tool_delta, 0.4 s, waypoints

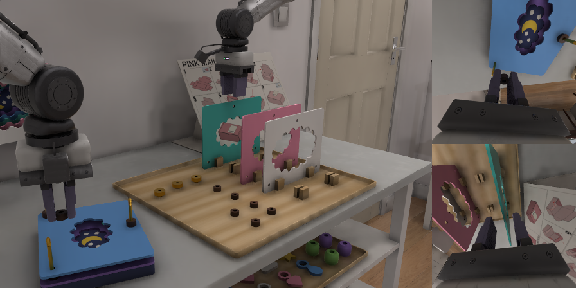R 48 199 1128, 0 100 0, -67 0 74, 34. L -228 275 573, 0 100 0, 93 0 38, 16. Base. Camera 400, 0 29 96, 100 0 0

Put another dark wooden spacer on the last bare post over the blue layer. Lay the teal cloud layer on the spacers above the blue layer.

R500500500500500500500 L482476500500500499484 B500500500
